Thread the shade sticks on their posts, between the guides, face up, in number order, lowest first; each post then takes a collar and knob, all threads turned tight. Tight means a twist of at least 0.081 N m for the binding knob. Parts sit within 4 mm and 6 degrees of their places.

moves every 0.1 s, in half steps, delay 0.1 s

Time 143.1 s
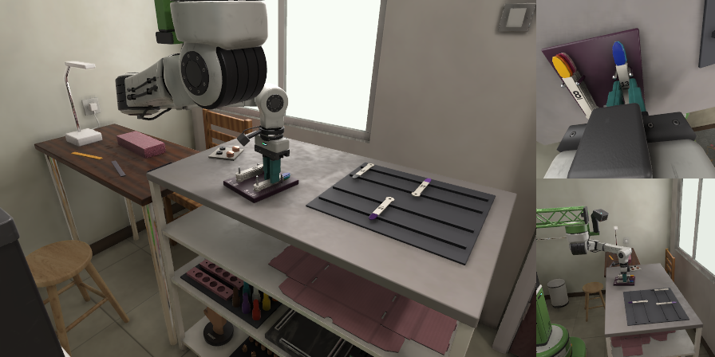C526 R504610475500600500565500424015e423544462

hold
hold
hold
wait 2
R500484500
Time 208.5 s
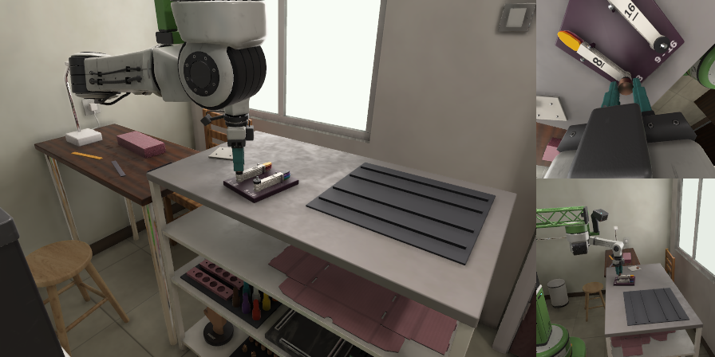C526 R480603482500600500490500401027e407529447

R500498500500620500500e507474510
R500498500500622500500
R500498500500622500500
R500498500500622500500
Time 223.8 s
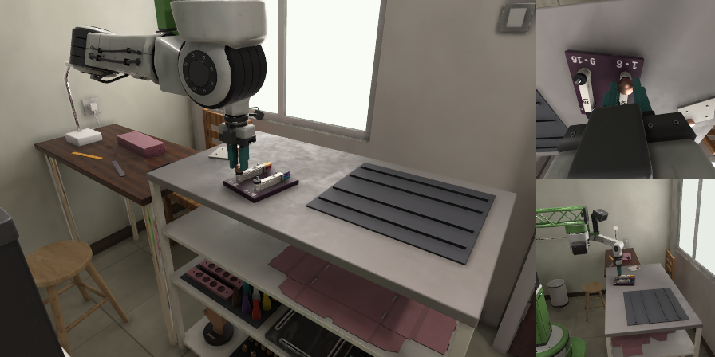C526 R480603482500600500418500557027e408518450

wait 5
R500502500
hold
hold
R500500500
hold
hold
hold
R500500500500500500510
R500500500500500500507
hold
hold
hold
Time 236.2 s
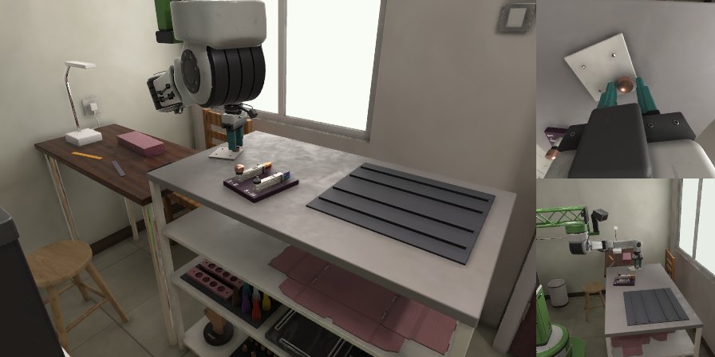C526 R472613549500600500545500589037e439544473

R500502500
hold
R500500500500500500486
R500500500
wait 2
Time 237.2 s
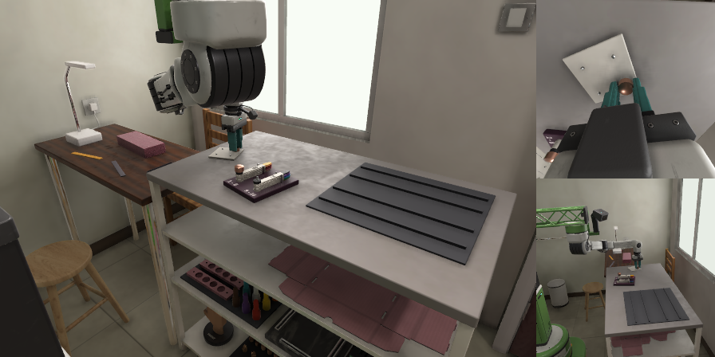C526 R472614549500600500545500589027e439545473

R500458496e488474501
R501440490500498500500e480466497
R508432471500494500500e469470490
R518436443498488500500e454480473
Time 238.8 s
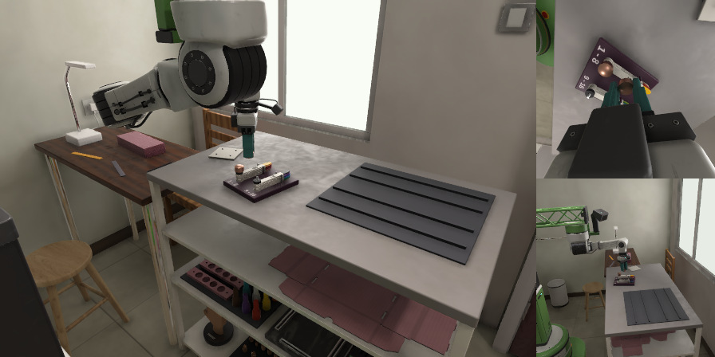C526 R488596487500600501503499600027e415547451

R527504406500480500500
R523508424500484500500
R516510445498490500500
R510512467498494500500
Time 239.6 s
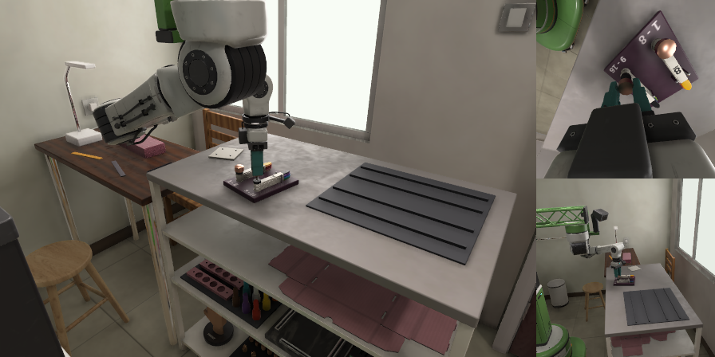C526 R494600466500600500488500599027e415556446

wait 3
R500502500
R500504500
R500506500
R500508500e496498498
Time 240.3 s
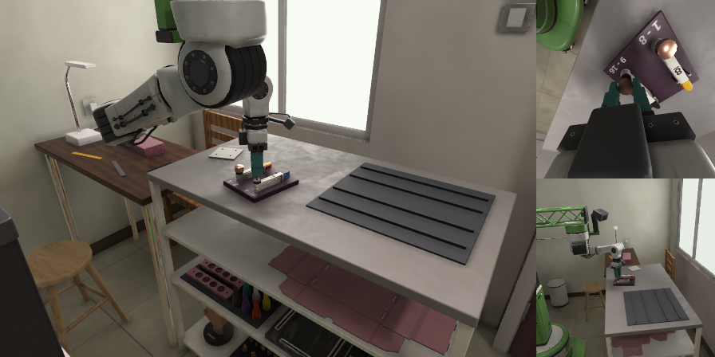C526 R494600466500600500488500599027e415557446

R500510500
R500512500
R500512500
R500510500
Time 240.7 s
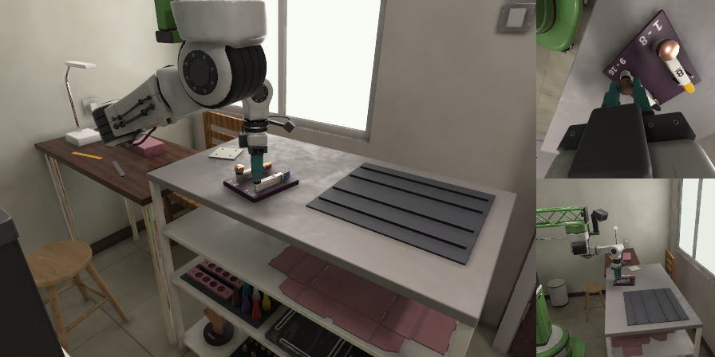C526 R494602466500600500488500599027e415557446

R500500500
hold
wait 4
R500500500500548500500
R500500500500598500500
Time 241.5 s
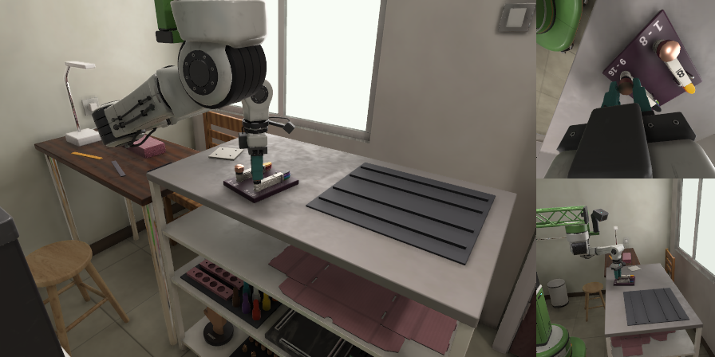C526 R494603466500600500488500599027e415557445

R500500500500618500500e487446519
R500500500500620500500
R500500500500622500500
R500500500500622500500e497448518
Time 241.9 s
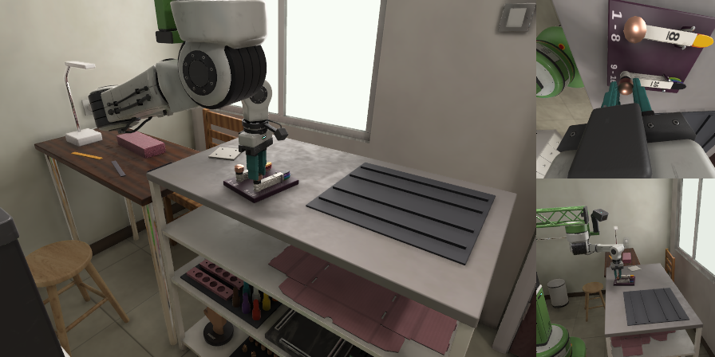C526 R494603466500600500561500579027e413548449

R500500500500620500500
R500500500500620502500
R500500500500622502500e503456518
R500500500500622500500
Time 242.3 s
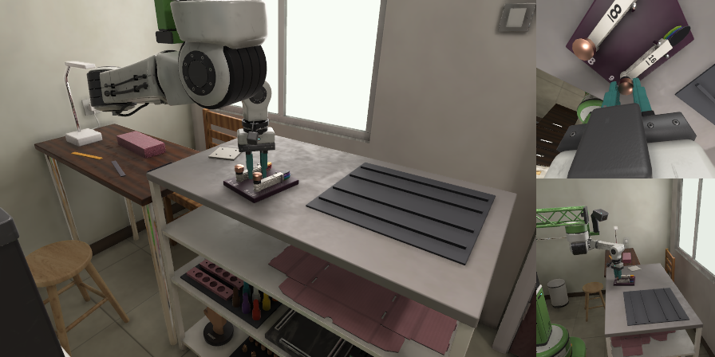C526 R494603466500600500600500503027e412538452

R500500500500622502500e505454518
R500500500500620502500
R500500500500618502500e503484508
R500500500502616500500e498500498
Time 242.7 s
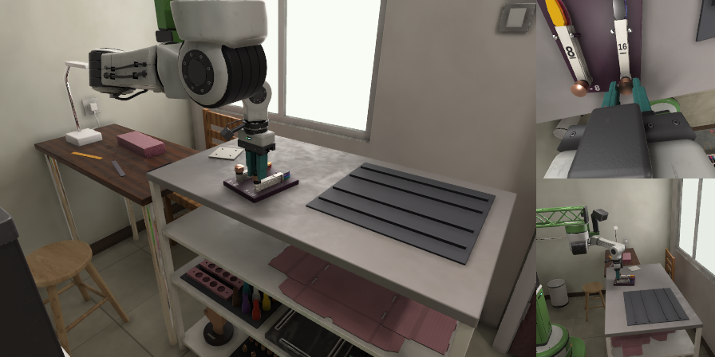C526 R494603466500600500565500424027e413529455

R500500500500616500500
R500500500500616502500e500502502
R500500500502616502500
R500500500500616500500e496508496
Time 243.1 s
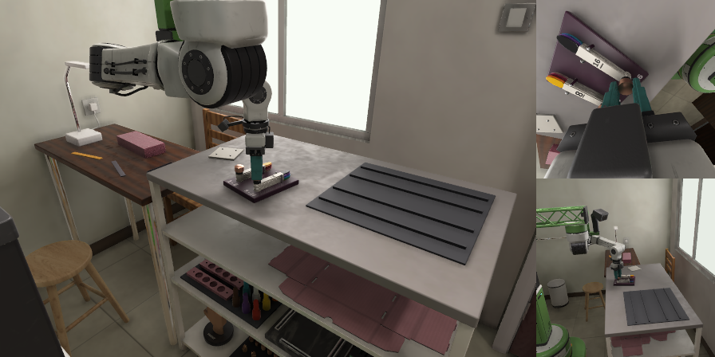C526 R494603466500600500486500401027e413528456

R500500500500616500500e498508496
R500500500502618500500
R500500500500618500500e498502498
R500500500500618500500
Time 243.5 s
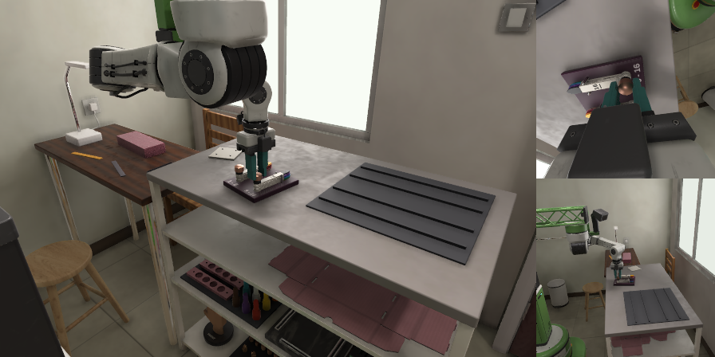C526 R494603466500600500416500445027e413527456

R500500500500616500500e498510496
R500500500500616500500e498508496
R500500500500616500500
R500500500500616500500e504490504
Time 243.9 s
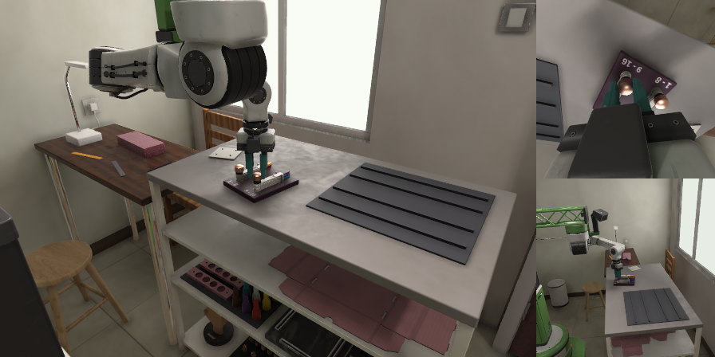C526 R494603466500600500404500527027e413529455

R500500500500594500500
R500500500500550500500
hold
hold
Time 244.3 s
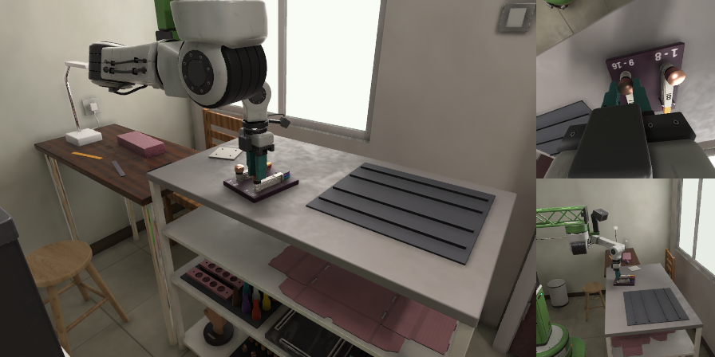C526 R494603466500600500439500579027e413526456

R500500500500500500510
R500500500500500500508
hold
hold
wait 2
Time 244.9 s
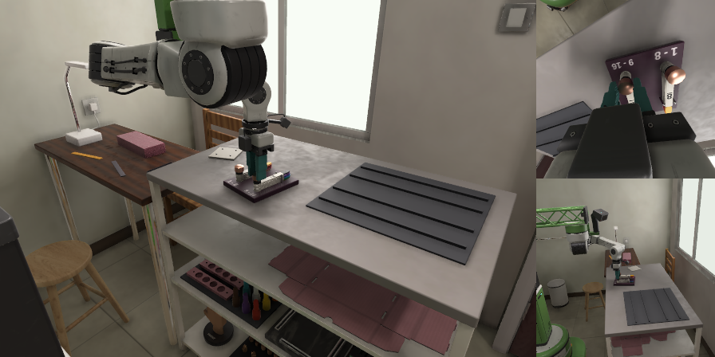C526 R494603466500600500440500580033e413526456

R500498500500494500500
R500498500500456500500
R500500500500410500500
R502500500500384500500
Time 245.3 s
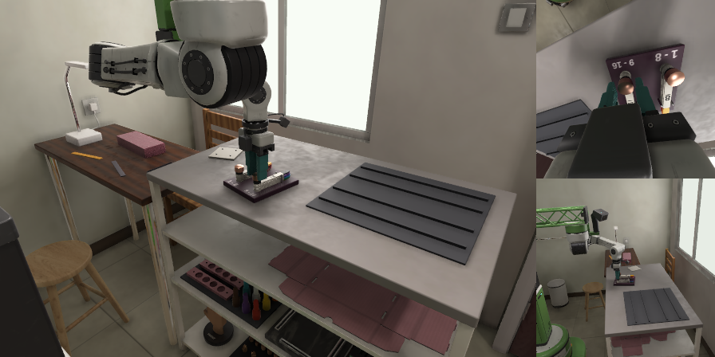C526 R493603466500600500430500571035e413527456

R500500500500380500500
R500500500500380500500
R500500500500378500500
R500500498500378500500
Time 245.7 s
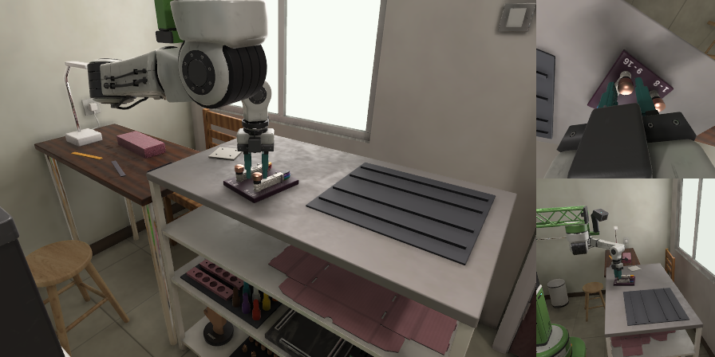C526 R494603466500600500400500494035e412536453

R500498498500378500500
R500498500500380500500
R500500500500380500500
R500500500500378500500
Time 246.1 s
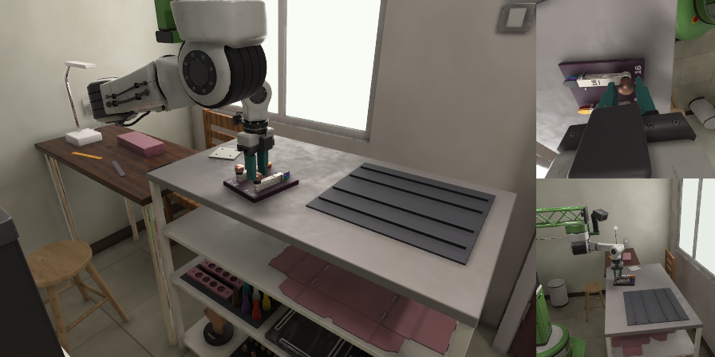C526 R494603466501600500442500419035e412546449

R500500500500378500500
R500500500500380500500
R500500500500380500500
R500500500500378500500
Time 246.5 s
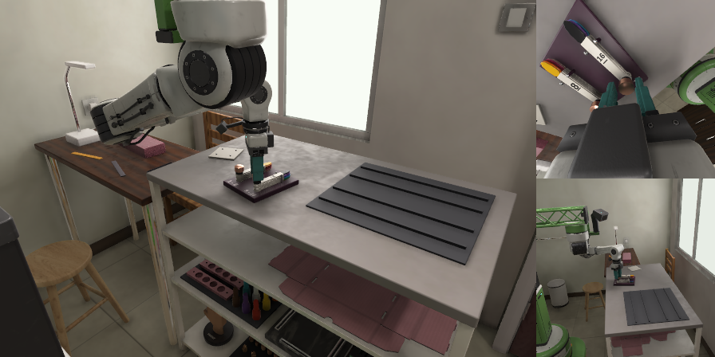C526 R494603466501600500526500403035e414557445

R500500498498378500500
R500500498500384500500e523550480
R500500500500388500500e512522493
R500500500500390500500e506508500
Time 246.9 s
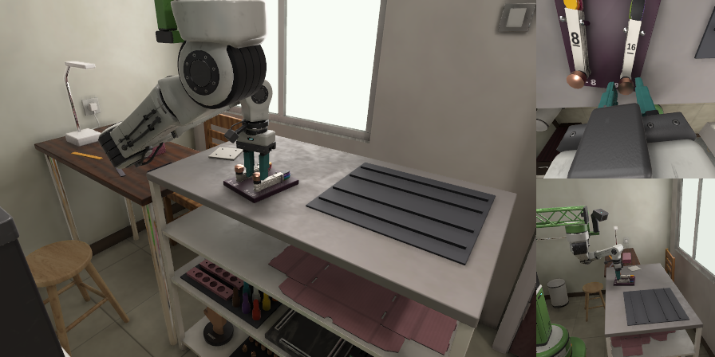C526 R494603466500600500591500458035e419569440

R500498500500390500500e504506500
R502498500500390500500e502500500
R500500500500390500500e498492502
R500500500500390500500e500500500
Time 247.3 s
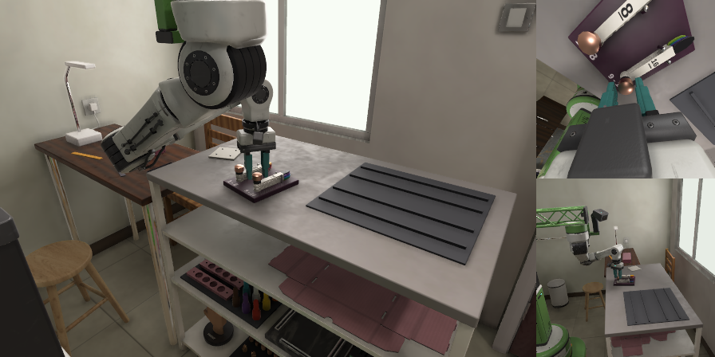C526 R494603466500600500593500537035e420571440

R500500500500390498500e498500500
R500500500500390498500e506514494
R500498498500384500500e517534485
R502498498500392500490e519530487
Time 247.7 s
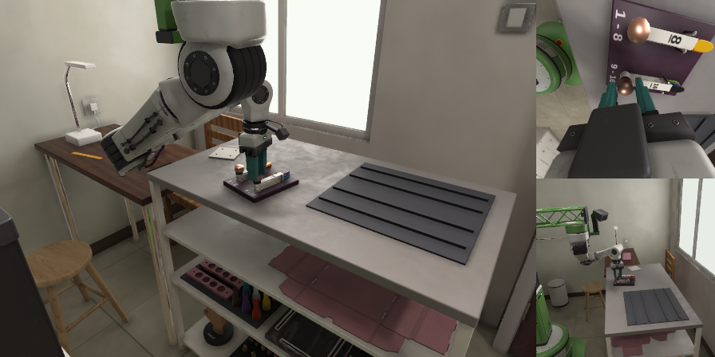C526 R493603466500600500538500592035e420571440

R500500500500434500500
R498500500500476500500
R500500500
hold
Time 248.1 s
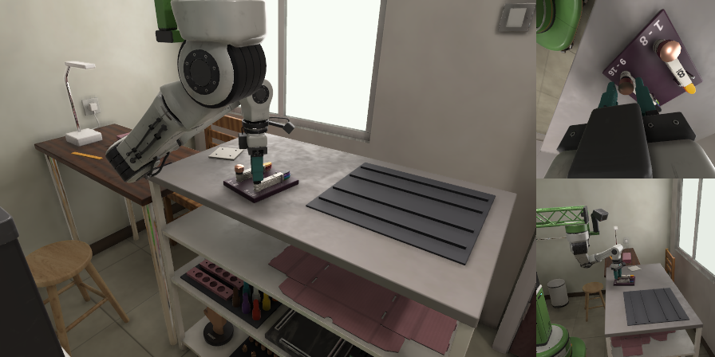C526 R494603466500600500488500599035e422576437

hold
R500500500500512500496
R500500500500554500500e481468515
R500500500500596500500
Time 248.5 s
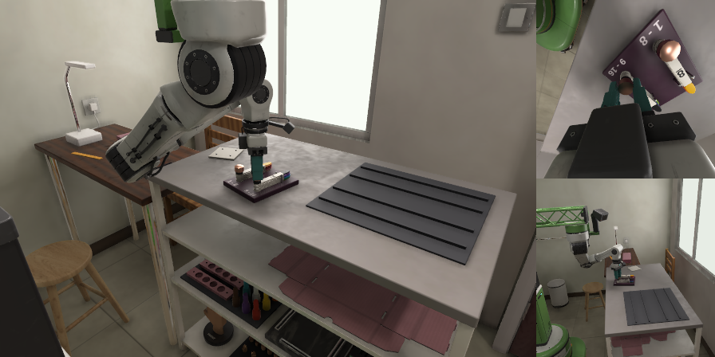C526 R494603466500600500491500600027e422575438

R500500500500618500500
R500500500500622502500e474438526
R500500500500620502500
R500500500500620500500
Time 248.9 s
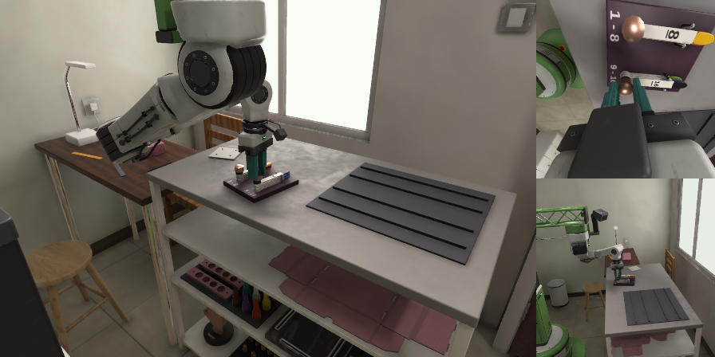C526 R494603466500600500563500577027e417564443

R500500500500622500500e483442521
R500500500500622500500
R500500500500620500500
R500500500502620500500
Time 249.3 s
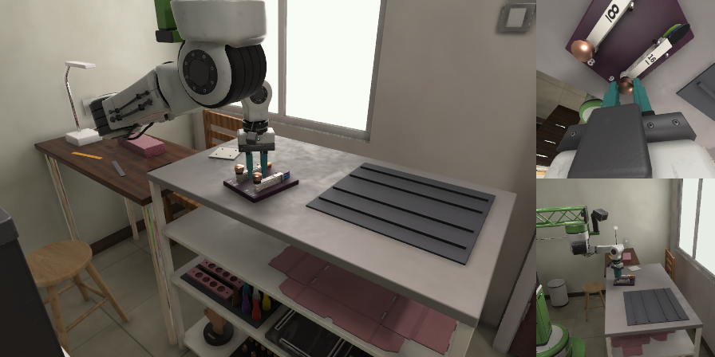C526 R494603466500600500600500500027e413552447

R500500500502622500500e495448518
R500500500500622502500
R500500500500622502500
R500500500500620500500
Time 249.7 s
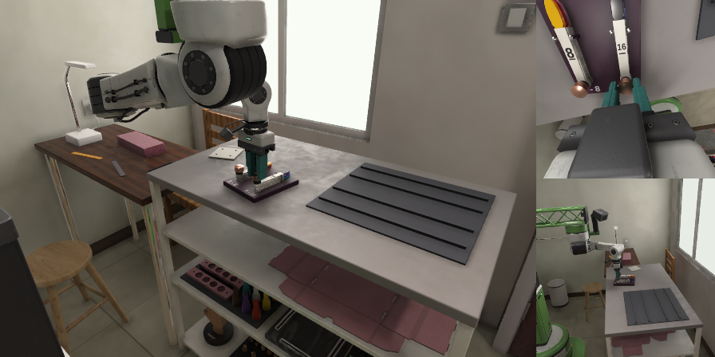C526 R494603466500600500563500422027e412541451

R500500500502620500500e501454514
R500500500502622500500
R500500500500622502500
R500500500500620502500
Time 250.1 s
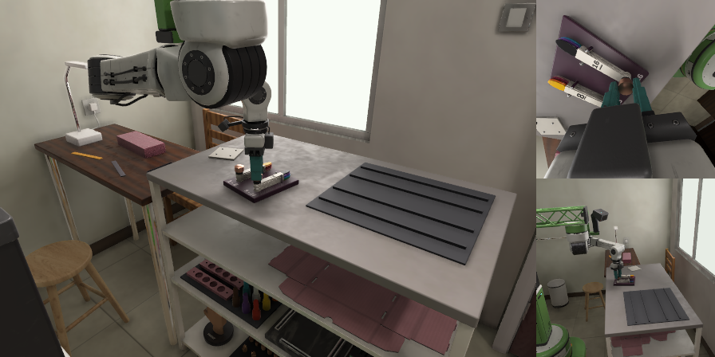C526 R494603466501600500480500402027e412532454

R500500500500618500500e500492502
R500500500500616500500
R500500500500616500500e498510496
R500500500500616500500e496506496
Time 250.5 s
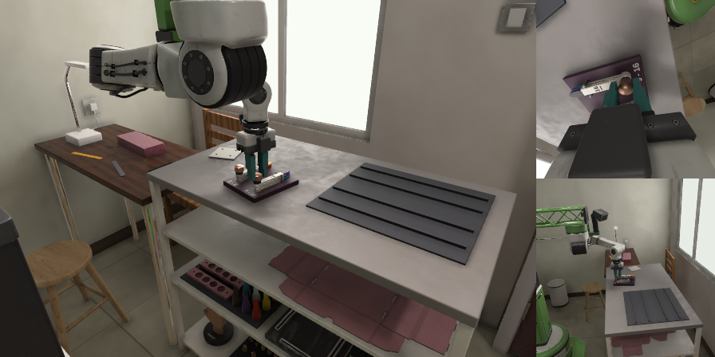C526 R494603466500600500412500452027e413527456

R500500500500616500500
R500500500500616500500e502502500
R500500500500616500500
R500500500500614500500e500500500
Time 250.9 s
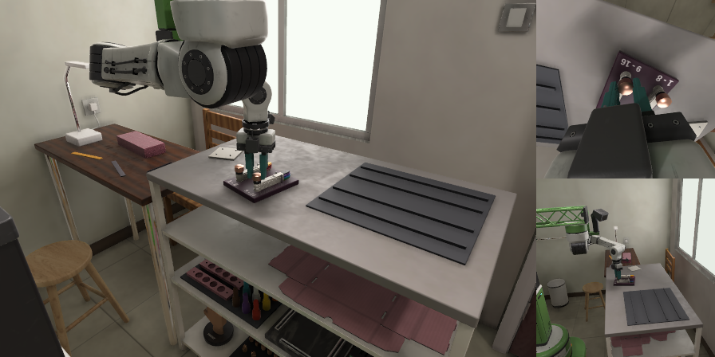C526 R494603466500600500406500534027e413528456

R500500500500582500500
R500500500500536500500
hold
hold
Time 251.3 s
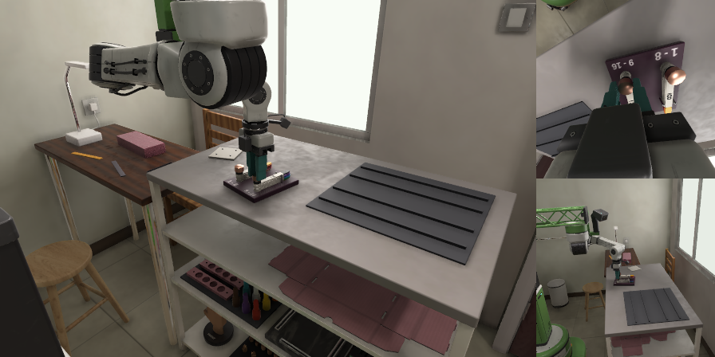C526 R494603466500600500440500580027e413527456

R500500500500500500510
R500500500500500500508
hold
hold
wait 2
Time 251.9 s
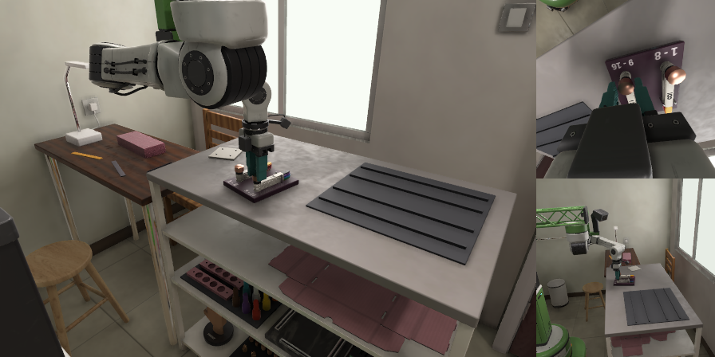C526 R494603466500600500440500580035e413527456

R500498500500484500500
R500498500500440500500
R500500500500400500500
R500500500500384500500
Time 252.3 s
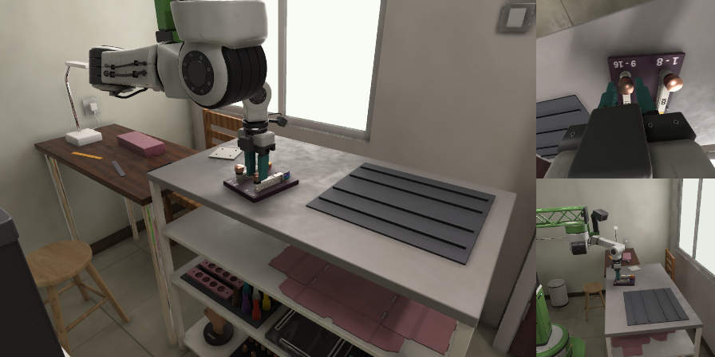C526 R494603466500600500420500560035e413528455

R500500500500380500500
R500500500500378500500e499552482
R502500500500378500500
R500500498500378500500
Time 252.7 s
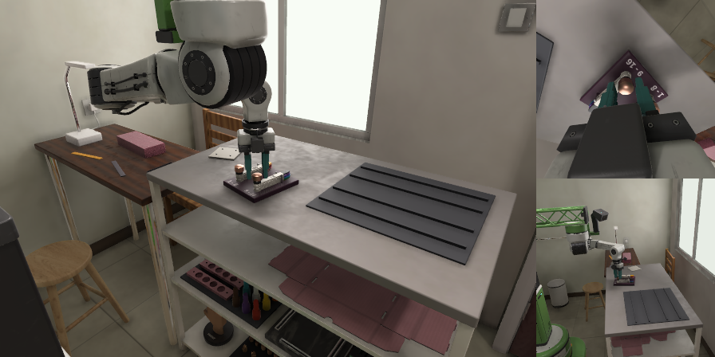C526 R494603466500600500403500476035e412538452

R500500498500380500500
R500498500500380500500
R500500500500378502500
R500500500500378502500
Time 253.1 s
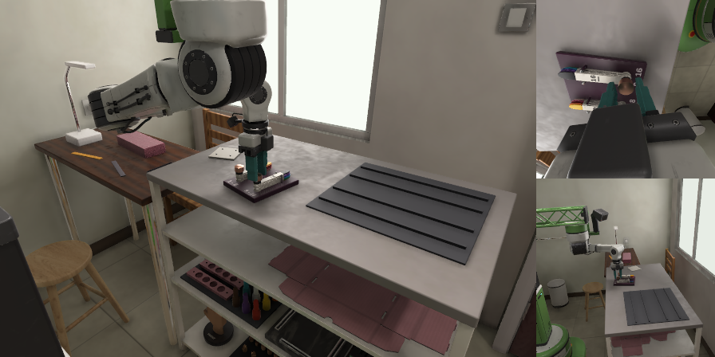C526 R494603466501600500457500410035e413549448

R500500500500380500500
R500500500500380500500
R500500500500378500500
R500500500500378500500
